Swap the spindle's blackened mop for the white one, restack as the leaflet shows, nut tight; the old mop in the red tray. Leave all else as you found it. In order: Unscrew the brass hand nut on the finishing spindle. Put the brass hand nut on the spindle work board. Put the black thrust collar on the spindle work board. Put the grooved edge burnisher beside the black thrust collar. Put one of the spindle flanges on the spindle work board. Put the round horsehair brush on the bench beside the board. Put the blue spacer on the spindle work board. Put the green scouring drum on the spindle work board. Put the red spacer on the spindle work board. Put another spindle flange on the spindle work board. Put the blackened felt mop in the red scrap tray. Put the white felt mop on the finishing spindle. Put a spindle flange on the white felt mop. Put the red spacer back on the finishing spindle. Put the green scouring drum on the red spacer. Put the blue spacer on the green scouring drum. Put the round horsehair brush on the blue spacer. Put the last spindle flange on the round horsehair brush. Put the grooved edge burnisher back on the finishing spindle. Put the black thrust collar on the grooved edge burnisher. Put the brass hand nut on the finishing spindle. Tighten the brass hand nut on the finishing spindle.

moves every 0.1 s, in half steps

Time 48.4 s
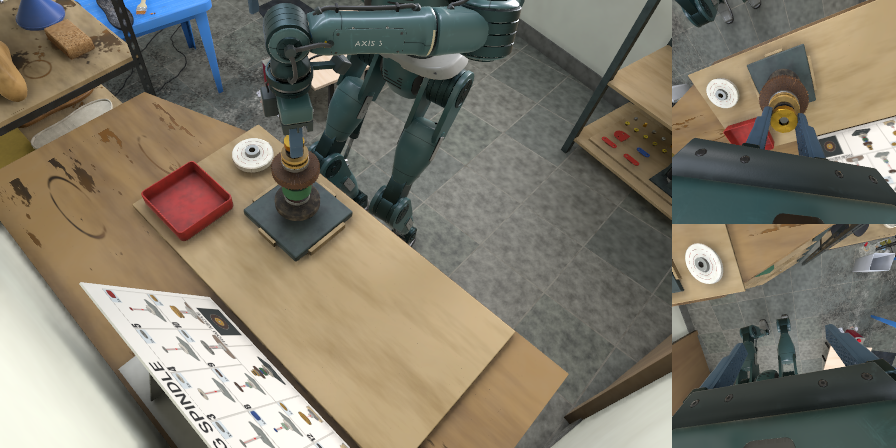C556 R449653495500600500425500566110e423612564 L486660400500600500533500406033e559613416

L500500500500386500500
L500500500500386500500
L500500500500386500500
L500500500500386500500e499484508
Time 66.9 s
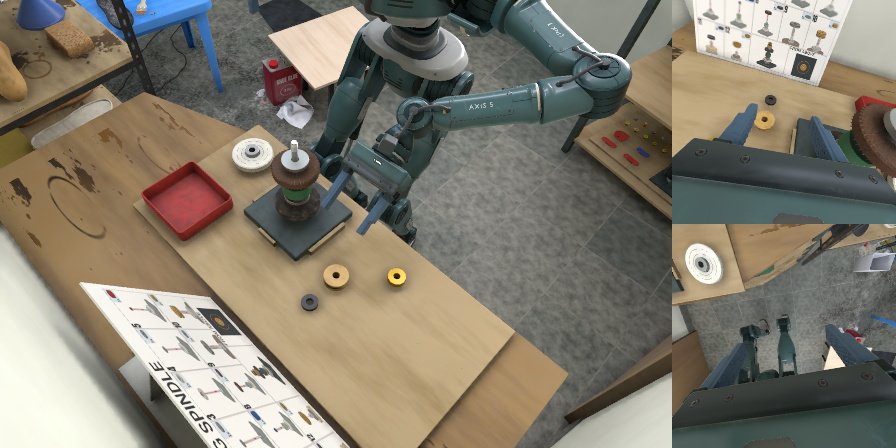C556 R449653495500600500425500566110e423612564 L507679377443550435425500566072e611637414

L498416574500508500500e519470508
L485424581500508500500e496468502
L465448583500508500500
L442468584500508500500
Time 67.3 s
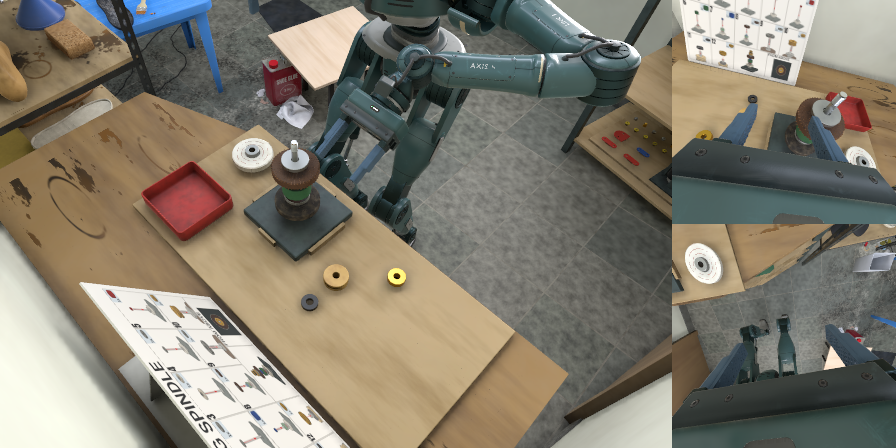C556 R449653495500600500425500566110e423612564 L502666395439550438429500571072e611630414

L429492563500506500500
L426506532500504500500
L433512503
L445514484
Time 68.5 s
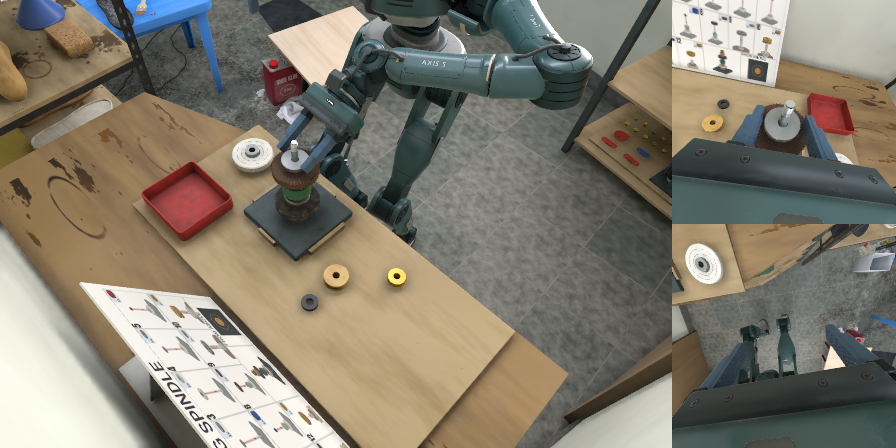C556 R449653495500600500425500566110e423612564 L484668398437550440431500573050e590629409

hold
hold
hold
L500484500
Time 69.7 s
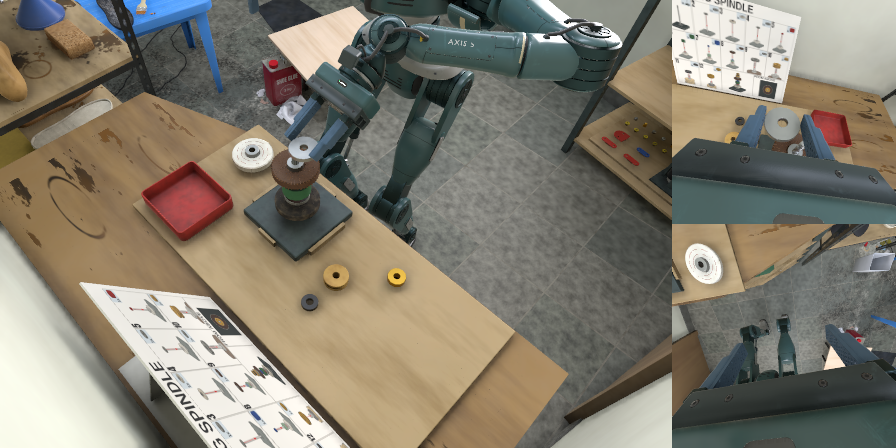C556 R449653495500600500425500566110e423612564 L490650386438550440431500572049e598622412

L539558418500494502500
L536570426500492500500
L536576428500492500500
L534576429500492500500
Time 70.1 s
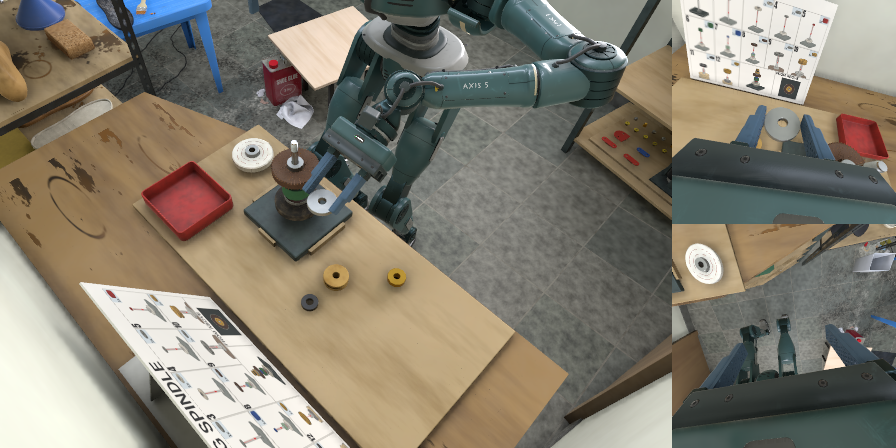C556 R449653495500600500425500566110e423612564 L497663372440550437427500569049e605630412

L536578428500490500500
L536578429500490500500
L536576429500492500500
L536576429500492500500
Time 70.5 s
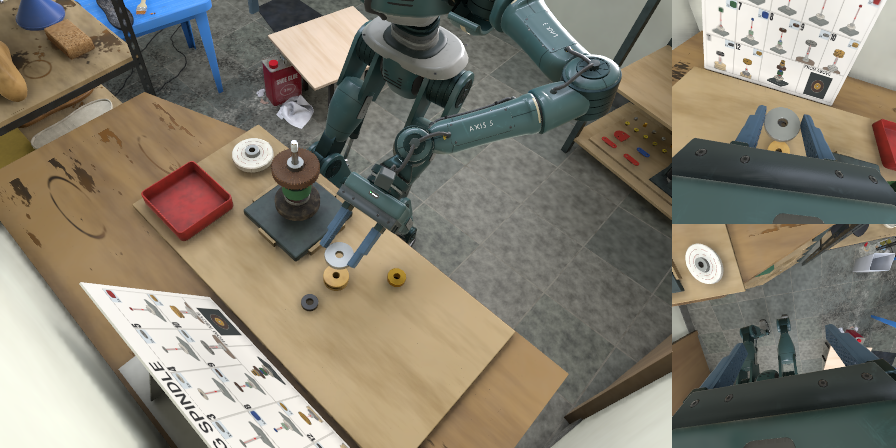C556 R449653495500600500425500566110e423612564 L505682354445550433423500563049e606636412

L536576429498490500500
L534578429498490500500
L534578431500492500500
L528576443500494500500
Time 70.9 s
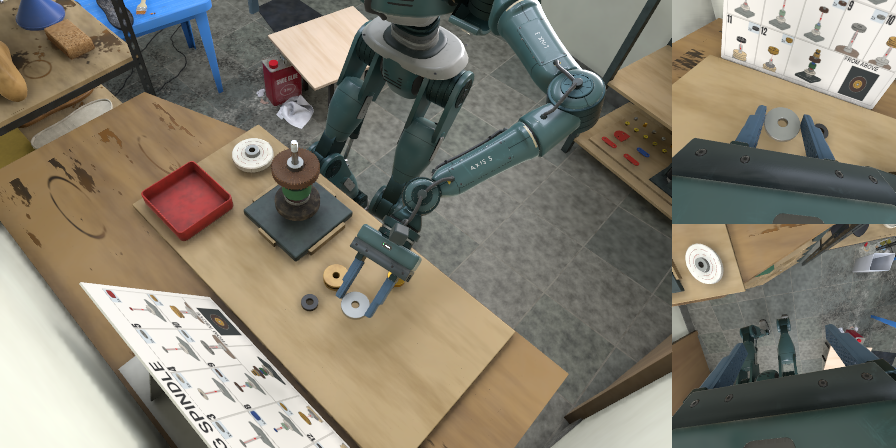C556 R449653495500600500425500566110e423612564 L513698339450550430419500558049e603643411

L520570462500494500500
L508554481
L503536494
L500518500
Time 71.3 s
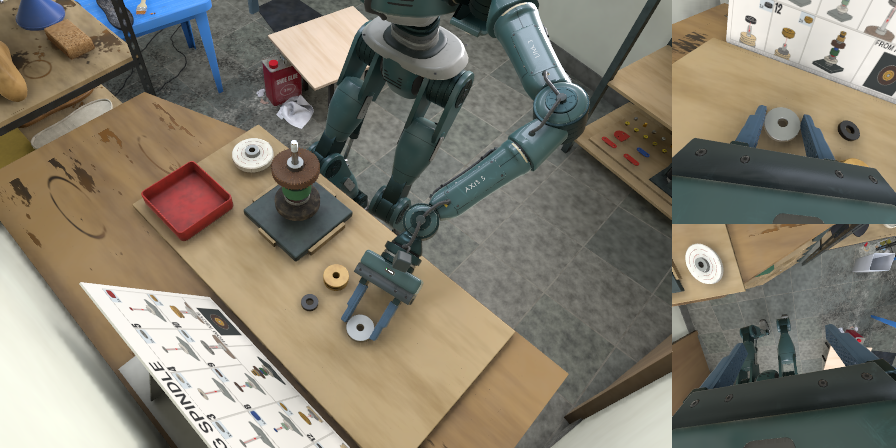C556 R449653495500600500425500566110e423612564 L514709336451550429418500557049e600650411

L500508500
L500504500
hold
L500502500
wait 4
L500500500
hold
hold
hold
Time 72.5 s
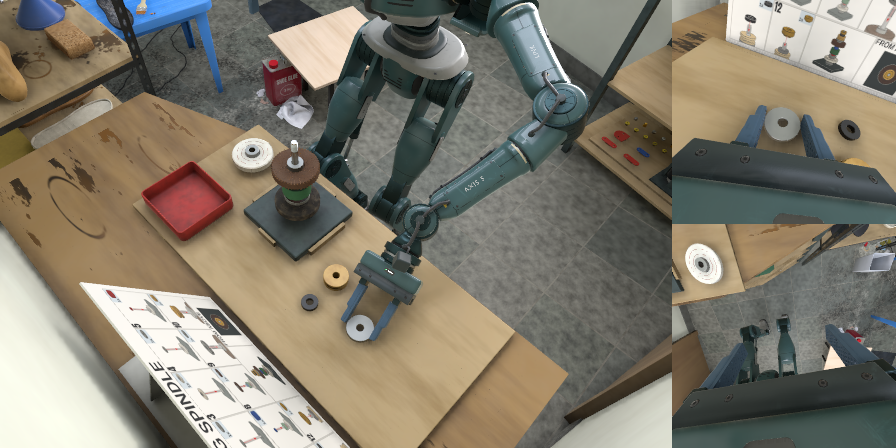C556 R449653495500600500425500566110e423612564 L514709336451550428417500557049e600650411

L500500500500500500510
L500500500500500500506
hold
hold
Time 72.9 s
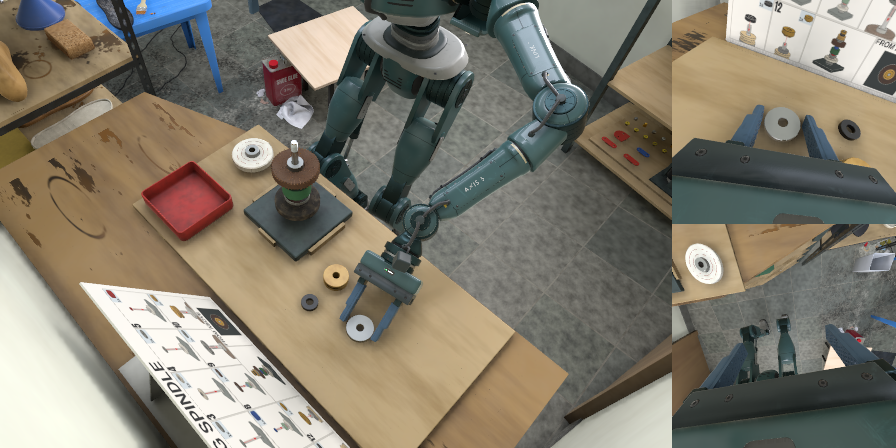C556 R449653495500600500425500566110e423612564 L514709336451550428417500557055e600650411

L500494502500500500517
L503476510
L505456525500502500497
L501440550500504500500
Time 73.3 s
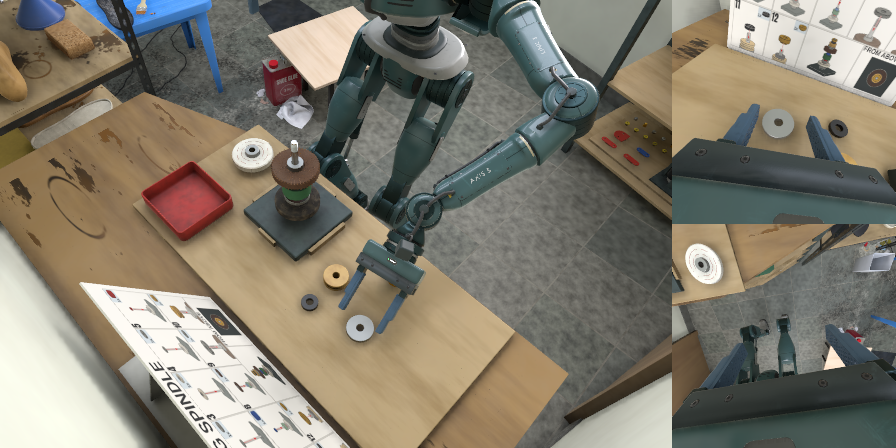C556 R449653495500600500425500566110e423612564 L515704338451550429418500557066e603647411

L494436572500506500500
L489436581500508500500
L487438585500508500500
L486438587500508500500
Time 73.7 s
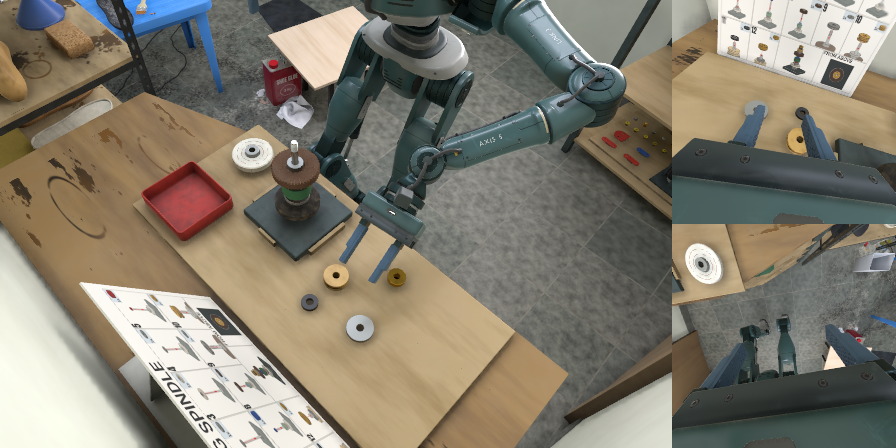C556 R449653495500600500425500566110e423612564 L513691355447550431421500561052e612642414

L486438587500508500500
L484438587500508500500
L484440587502508500500
L484440587502508500500
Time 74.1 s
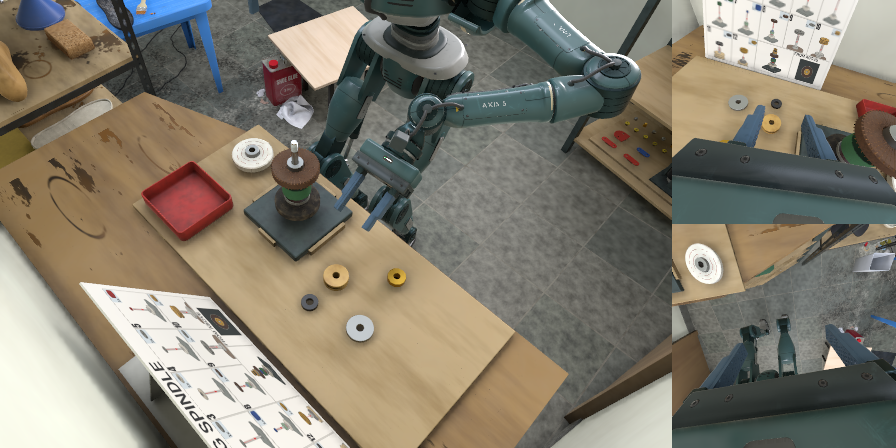C556 R449653495500600500425500566110e423612564 L510676376443550435425500566052e616638416

L478444588500508500500
L466452589500508500500
L454464588500508500500e456480481
L441482580500508500500e432478476
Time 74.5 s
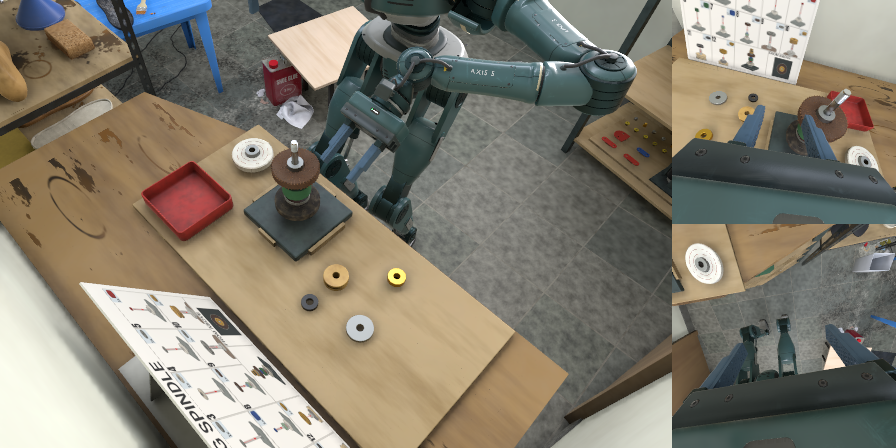C556 R449653495500600500425500566110e423612564 L504668392440550438428500570052e611635414

L431494565500508500500
L430506535
L435512507
L447516486
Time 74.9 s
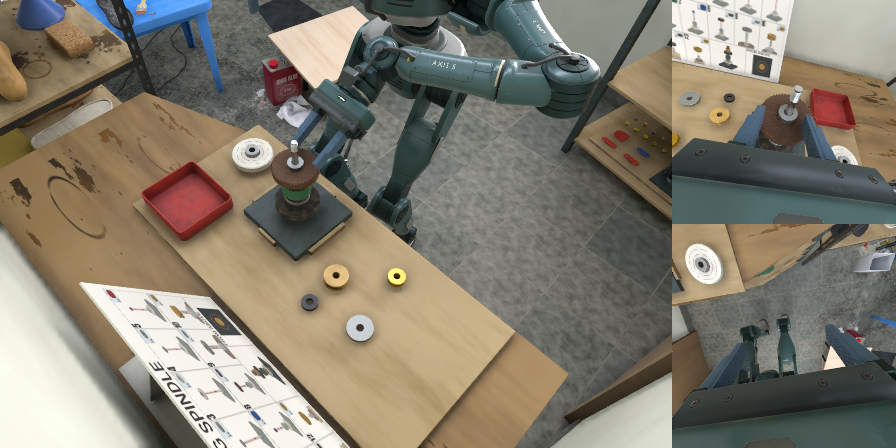C556 R449653495500600500425500566110e423612564 L490668401438550440431500572052e595633409

L460512480500502502500
L479506486
hold
hold
hold
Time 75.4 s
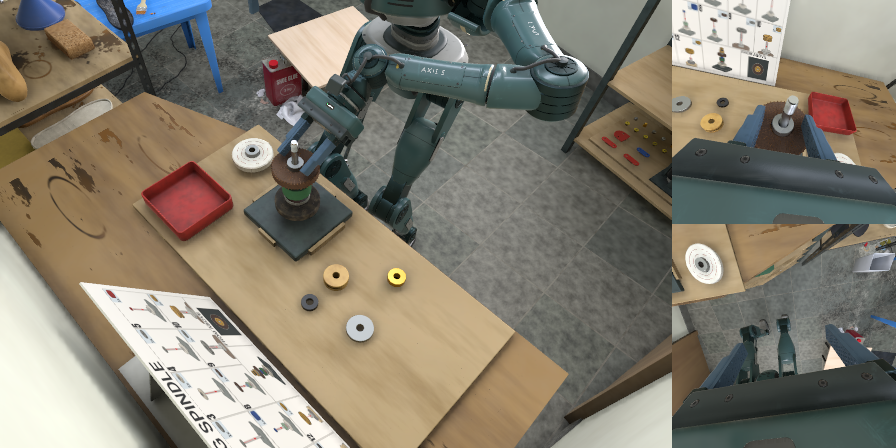C556 R449653495500600500425500566110e423612564 L484670398437550440431500573052e591634409

L500500500500500500469
hold
hold
hold
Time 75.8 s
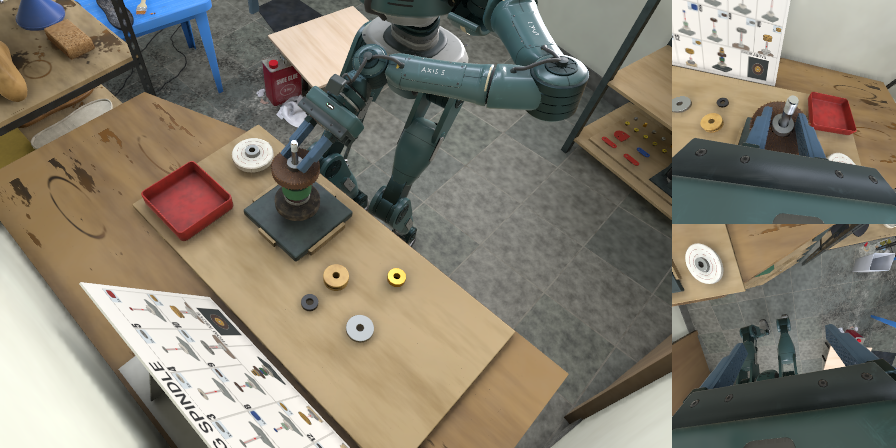C556 R449653495500600500425500566110e423612564 L484670398437550440431500573030e591634409

hold
hold
L500492500
L500468500
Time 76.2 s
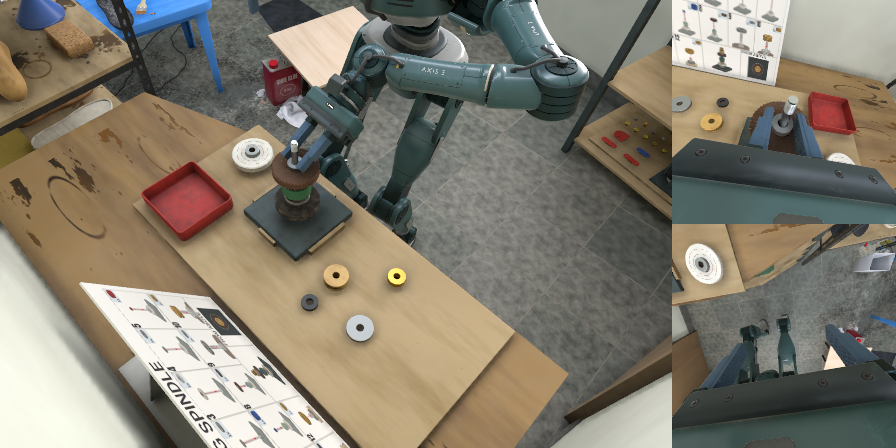C556 R449653495500600500425500566110e423612564 L484669398437550441431500573029e591634409

L500438500
L500410500
L500398498
L502402496
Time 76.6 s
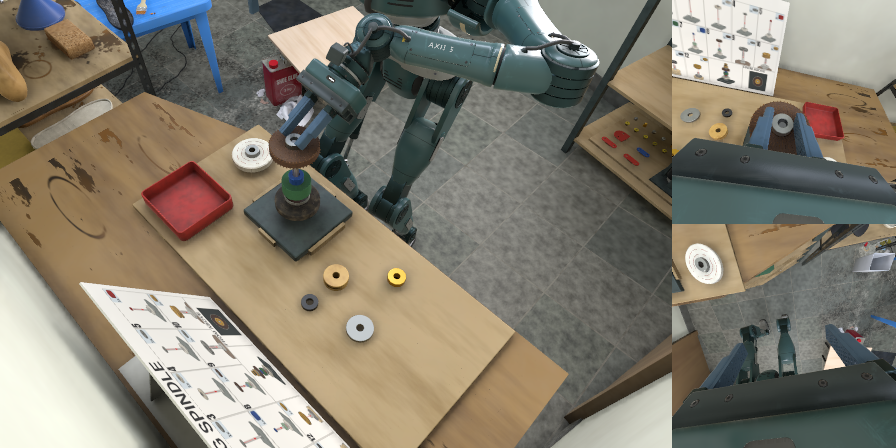C556 R449653495500600500425500566110e423612564 L484653398437550441431500573029e592627410

L507422487
L522452464
L539484440e549504507
L553510421500498500500e565516509
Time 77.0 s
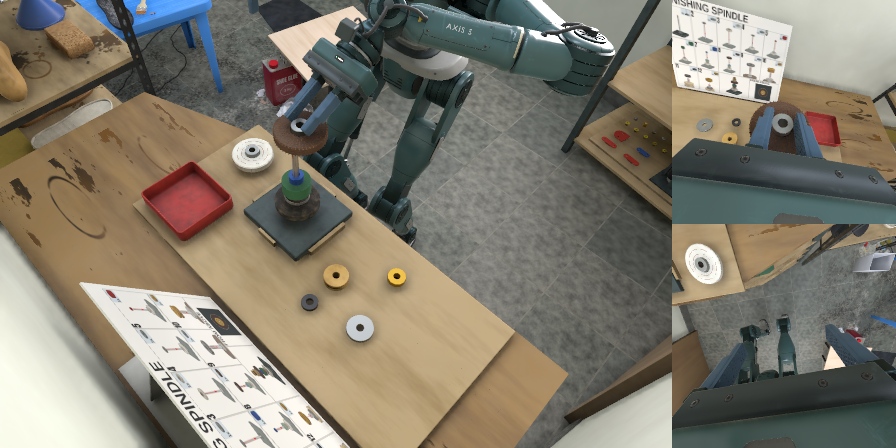C556 R449653495500600500425500566110e423612564 L489642391437550441431500573029e597624411

L558526414500496500500e563524511
L558544416500494500500e555532510
L555556420500490500500e547528511
L555564422500490500500
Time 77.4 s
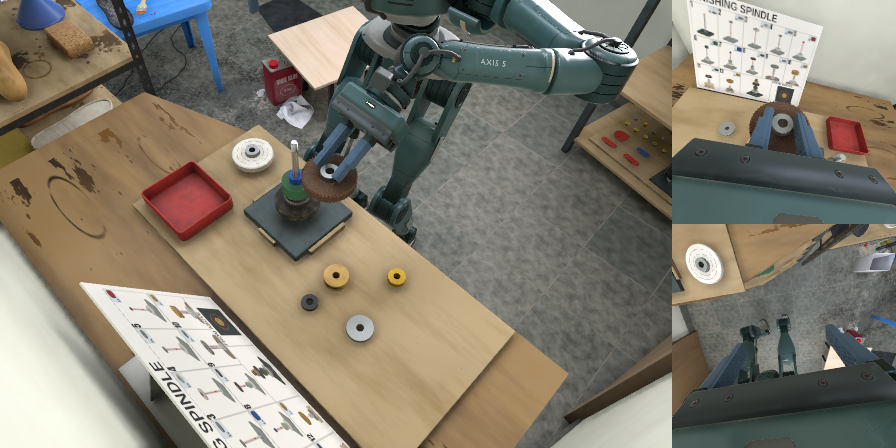C556 R449653495500600500425500566110e423612564 L501650373440550438428500570029e609629414

L553564421498490500500
L553566423498490500500
L552566425500488500500
L555564423500488500500
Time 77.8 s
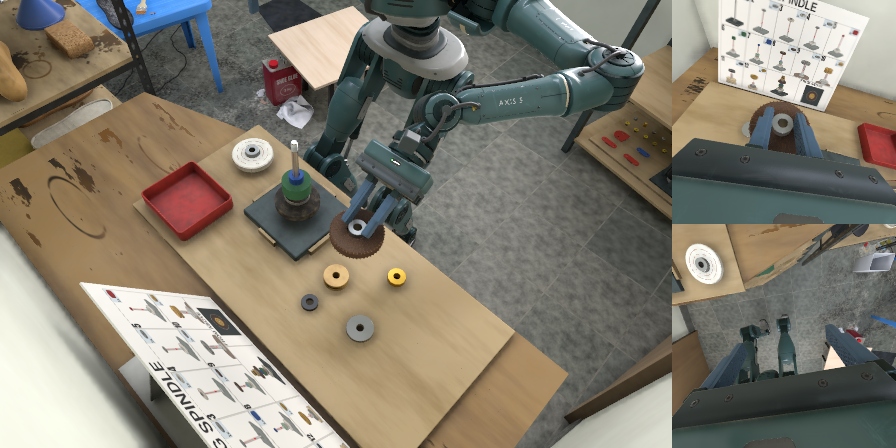C556 R449653495500600500425500566110e423612564 L512664357445550433423500564029e615635416

L553564423500490500500
L555566423500490500500
L553566423500490500500
L553566423500490500500
